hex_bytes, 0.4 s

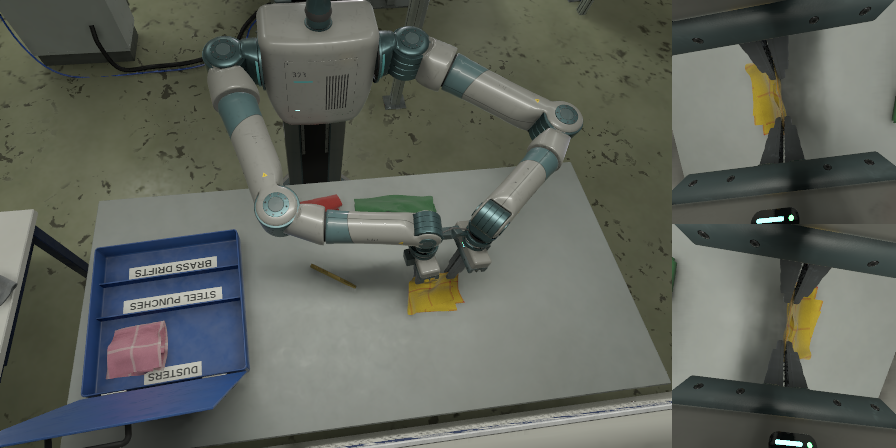R 272 1086 386, 14 98 -10, 19 -12 -97, 3. L 363 1085 403, -10 98 -15, -19 13 97, 4. Base. Camera 2045, 3 89 45, 100 -4 0

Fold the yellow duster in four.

7C28CC5F97C67FE7F8FFF8B473361A83C7FE807FFF800800800
